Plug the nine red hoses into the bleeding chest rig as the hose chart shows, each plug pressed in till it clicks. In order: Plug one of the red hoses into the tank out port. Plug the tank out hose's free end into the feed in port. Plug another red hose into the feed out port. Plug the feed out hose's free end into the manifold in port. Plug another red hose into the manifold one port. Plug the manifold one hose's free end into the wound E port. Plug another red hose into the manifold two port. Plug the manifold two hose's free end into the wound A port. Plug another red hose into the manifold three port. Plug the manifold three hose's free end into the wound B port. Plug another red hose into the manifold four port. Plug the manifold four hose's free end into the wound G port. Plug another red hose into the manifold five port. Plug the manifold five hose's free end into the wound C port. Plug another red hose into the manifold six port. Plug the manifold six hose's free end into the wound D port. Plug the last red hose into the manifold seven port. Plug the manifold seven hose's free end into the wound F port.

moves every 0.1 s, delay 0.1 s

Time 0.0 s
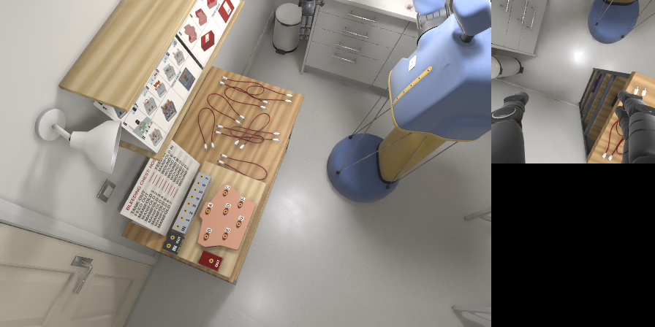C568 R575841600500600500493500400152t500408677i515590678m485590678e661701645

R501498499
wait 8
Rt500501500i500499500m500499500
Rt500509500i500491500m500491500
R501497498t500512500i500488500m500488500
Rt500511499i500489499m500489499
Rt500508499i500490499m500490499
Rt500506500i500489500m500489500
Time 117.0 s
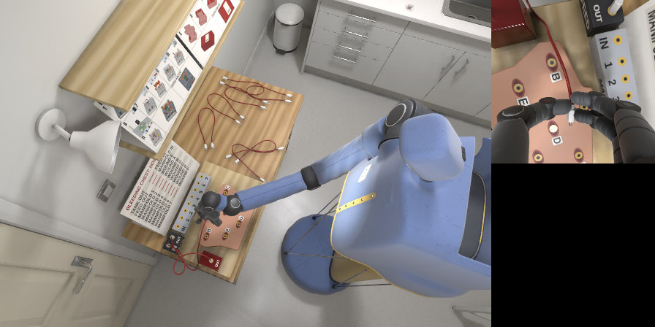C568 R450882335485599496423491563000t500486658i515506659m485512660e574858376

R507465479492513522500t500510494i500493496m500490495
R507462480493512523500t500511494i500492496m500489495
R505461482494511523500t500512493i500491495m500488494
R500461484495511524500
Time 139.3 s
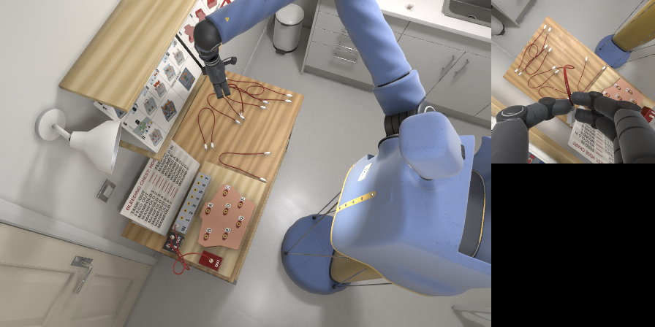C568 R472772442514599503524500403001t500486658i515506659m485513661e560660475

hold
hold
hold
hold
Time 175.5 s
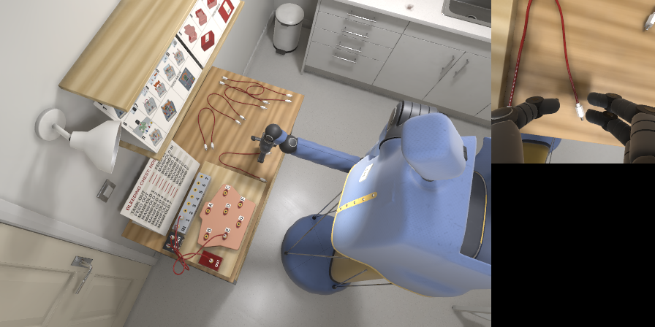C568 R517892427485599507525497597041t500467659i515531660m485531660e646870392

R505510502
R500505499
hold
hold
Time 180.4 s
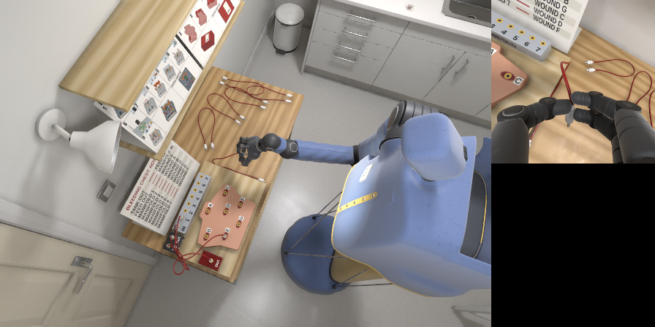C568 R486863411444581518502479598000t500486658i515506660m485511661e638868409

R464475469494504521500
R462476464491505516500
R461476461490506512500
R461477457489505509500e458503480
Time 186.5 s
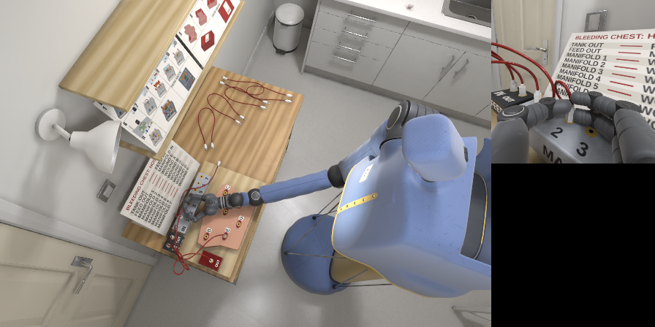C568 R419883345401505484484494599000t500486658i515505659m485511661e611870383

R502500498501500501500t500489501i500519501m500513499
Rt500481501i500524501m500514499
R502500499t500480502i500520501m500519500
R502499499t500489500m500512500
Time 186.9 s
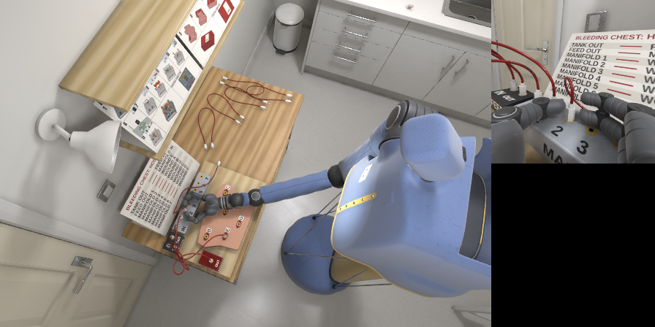C568 R419883345401504484484493599028t500473659i515525660m485522660e611870383

R505499499t500497500
R509498500t500501500i500501500m500502500
R520497502
R533495503
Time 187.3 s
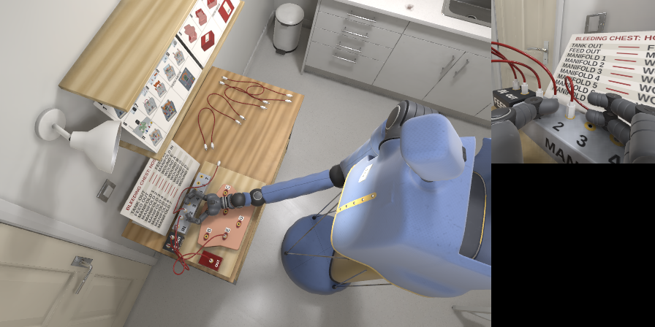C568 R422883345401504484484493599042t500467659i515531660m485531660e613870383

R546493505e543503511
R555491507e552501514
R557484508e554499514
R552478508500499501500e550497515
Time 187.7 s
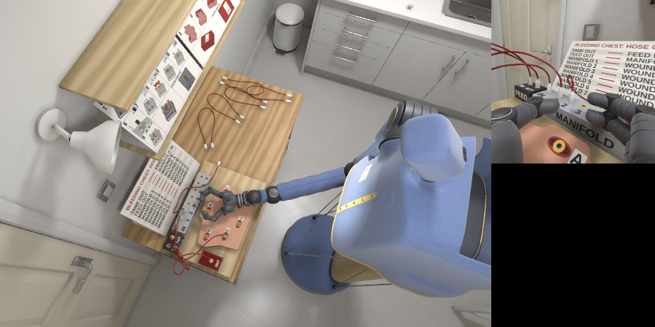C568 R444880348401504484484493598042t500467659i515531660m485531660e632871388

R540473514499492502500e537494532
R526469522498484503500e517489559
R514471525498478503500
R508476525498474502500
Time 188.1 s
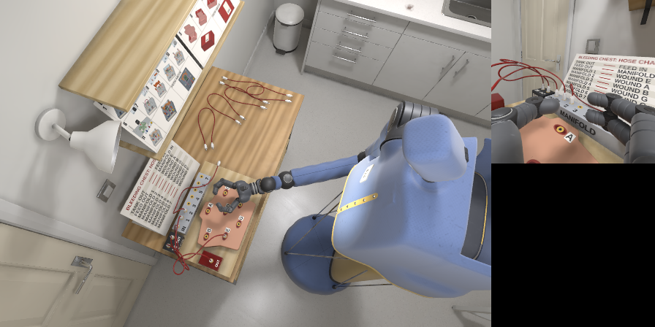C568 R459868355405502469469494595042t500467659i515531660m485531660e648868402

R505482525498472500500
R504485526498471498500
R504490527499472496500
R503495528499473494500
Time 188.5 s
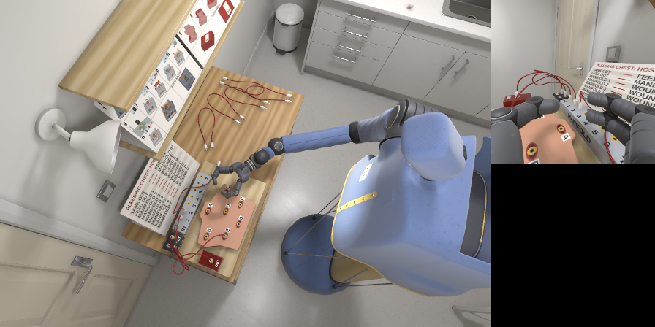C568 R462861366424501435435498576042t500467659i515531660m485532660e638858438

R502499529500474493500
R500502529502477492500
R500504528503479491500
R499507526504481491500
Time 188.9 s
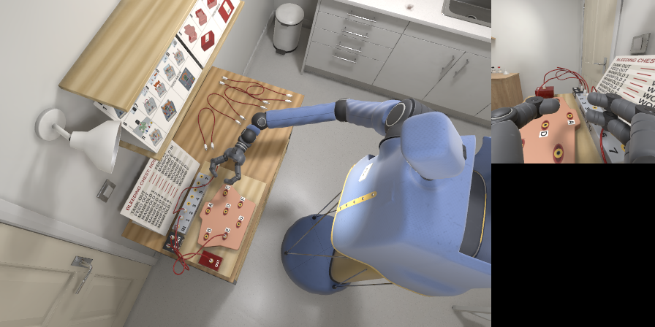C568 R464862378450508414414506550042t500467659i515531660m485532660e619843461

R499509526505482491500
R499511526507484490500
R498513527510485489500
R497516526513486489500
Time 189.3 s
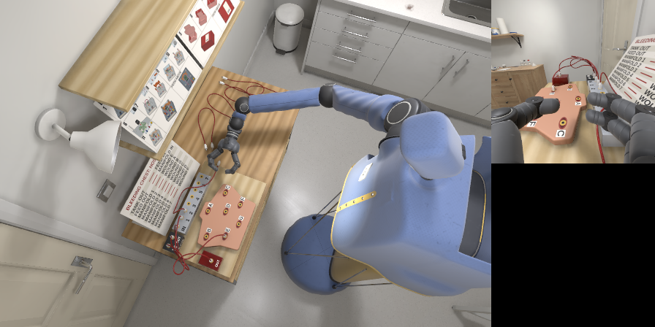C568 R464868389474521406406515529042t500467659i515531660m485532660e599829472

R496517525517488489500
R496519524522491489500
R496518520527493491500e460455514
R497515515529495494500e466448519
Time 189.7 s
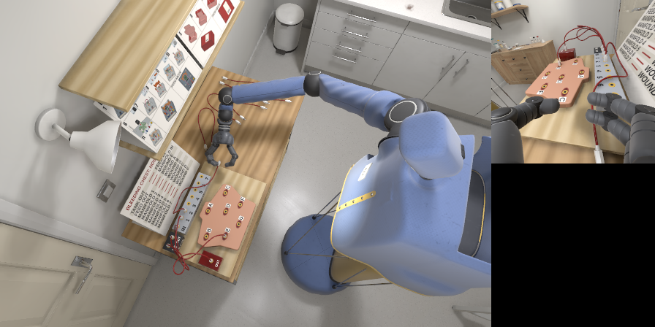C568 R463877400493547412405524520042t500467659i515531660m485532660e578813477

R496512511530497497500e471448518
R497511507530499499500e476462510
R497509504530500500500e479476502
R497508502529501502500e481484497
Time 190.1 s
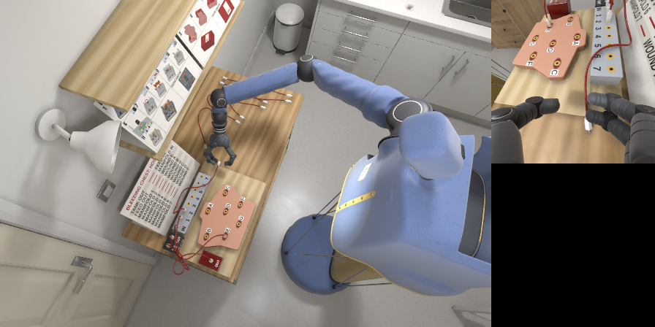C568 R462885405498579439405518526042t500467659i515531660m485532660e567794484

R497510504525500503500
R498515509518499502500
R499516508511499501500
R500512502
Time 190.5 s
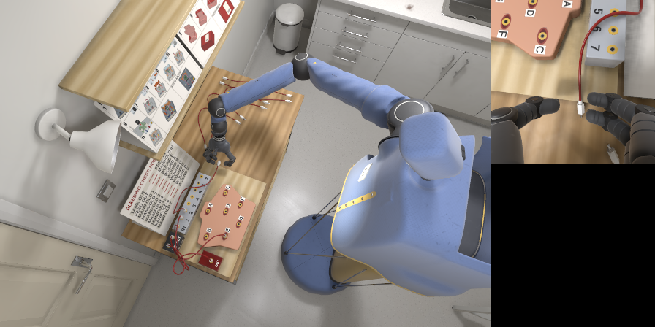C568 R461891409496594467405506530042t500467659i515531660m485532660e561789483

R500506497
hold
hold
hold
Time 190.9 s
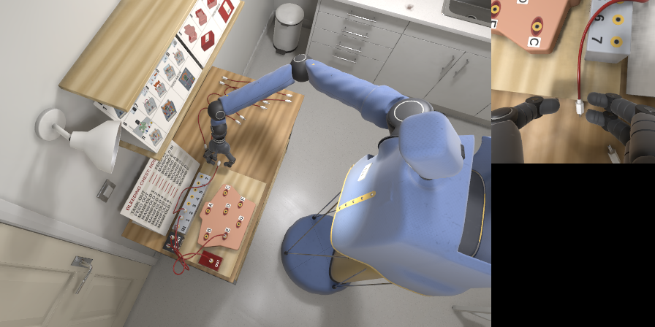C568 R460894409495595469405505530042t500467659i515531660m485532660e560790482

Rt500502500i500499500m500499500
R500499499t500506500i500495500m500495500
R498501500498501500500
R497501500497502500500i500495500m500495500
R497501501497502500500t500502500i500496500m500495500
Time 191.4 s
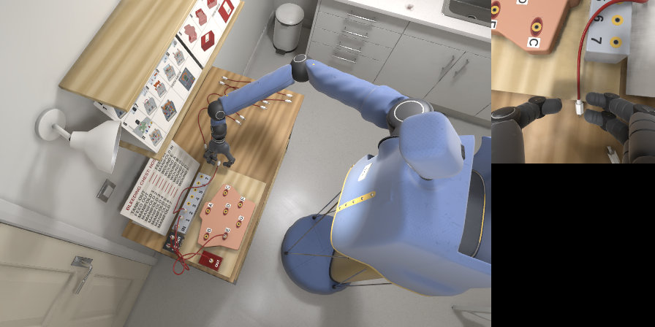C568 R460894409495595469405505530035t500471659i515529660m485529660e560791482

R497501501497502500500t500502500i500497500
R498502500497501500500t500499499i500499499m500499500
R498502500498501500500t500504497i500495498m500496498
R497501500498502500500t500501499i500498499m500499499
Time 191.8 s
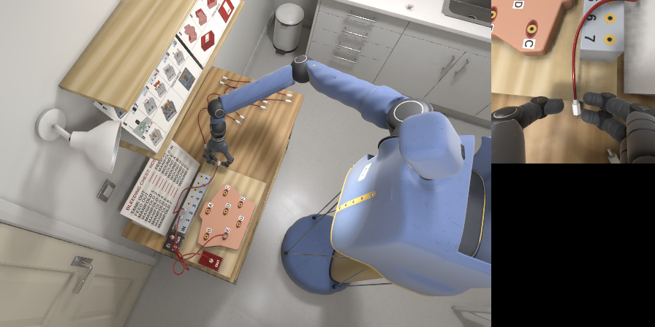C568 R458895410495593463406507532027t500474659i515524660m485524660e561792481

R498502499498502500500t500505499i500496499m500496499
R499503498t500499501i500502501m500501501
R500503497t500499501
R500503496
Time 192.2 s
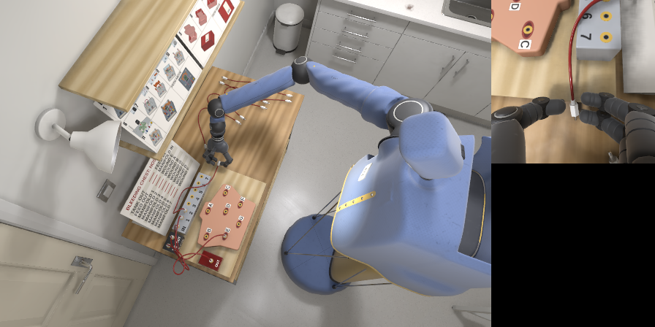C568 R457897410494592461406509534021t500477657i515521659m485521659e561793481

R500504497
R500504497
R501504497
R501504497
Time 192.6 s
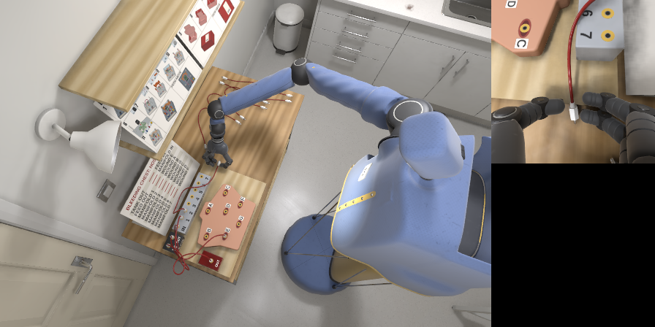C568 R457899409494592461406508534025t500475658i515523660m485523660e560794480

R501503498
hold
hold
Rt500505500i500495500m500496500
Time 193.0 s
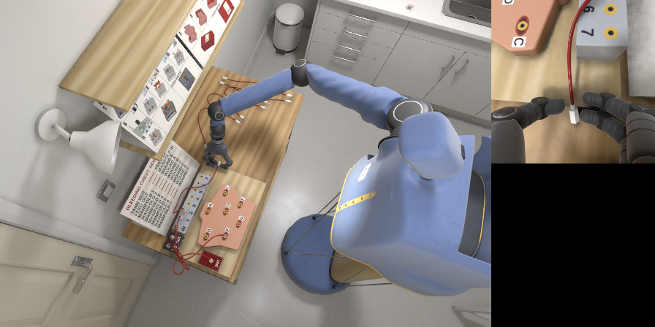C568 R457901408494592461406508534025t500476658i515523660m485523660e560795479

hold
R500499498i500495500m500496500
Rt500503500i500495500m500496500
Rt500502501i500495501m500496501
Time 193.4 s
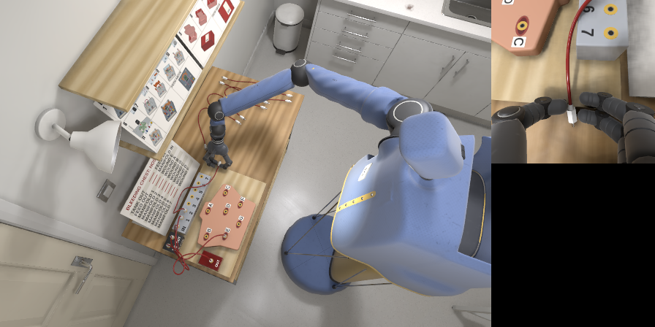C568 R457901408494592461406508534016t500480658i515518660m485519660e560795479

Rt500503501i500495500m500496500
Rt500503501i500495500m500495500
Rt500504501i500495500m500495500
Rt500499500i500495500m500501500
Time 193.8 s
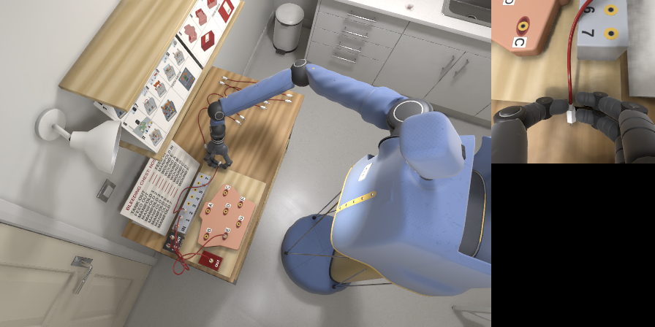C568 R457901408494592461406508534009t500482659i515512660m485514660e560795479

Rt500500499i500500499m500499500
Rt500504498i500498498m500496498
Rt500509496i500495496m500492496
Rt500512495i500492496m500490495
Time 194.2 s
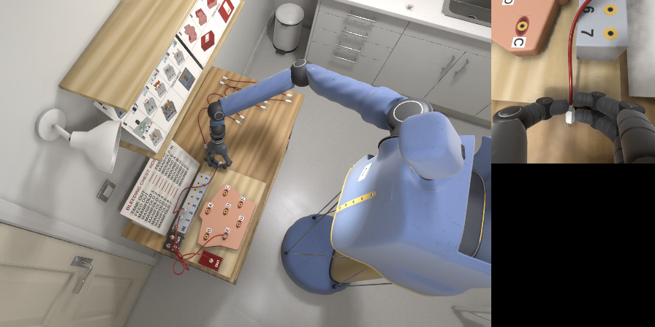C568 R457901408494592461406508534005t500483657i515509659m485513660e560795479

Rt500511495m500490495
Ri500493497
Rt500510495m500489495
Ri500493497
hold
R501500499t500511494i500493496
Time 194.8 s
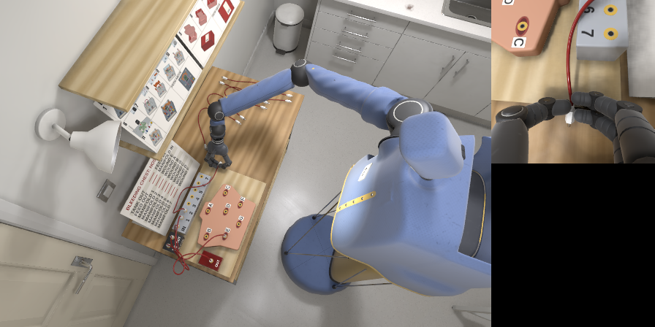C568 R457901408494592461406508534001t500486657i515506658m485512660e560795479

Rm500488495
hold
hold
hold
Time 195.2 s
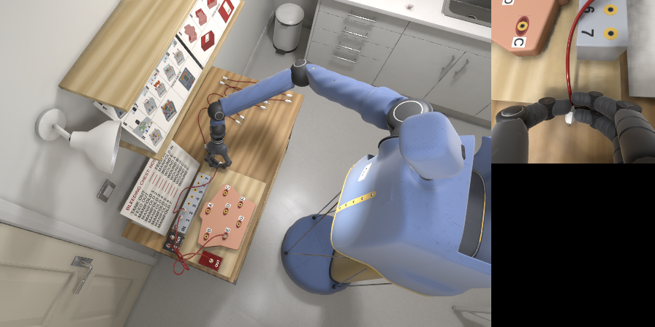C568 R457901408494592461406508534001t500486657i515506659m485512661e560795479

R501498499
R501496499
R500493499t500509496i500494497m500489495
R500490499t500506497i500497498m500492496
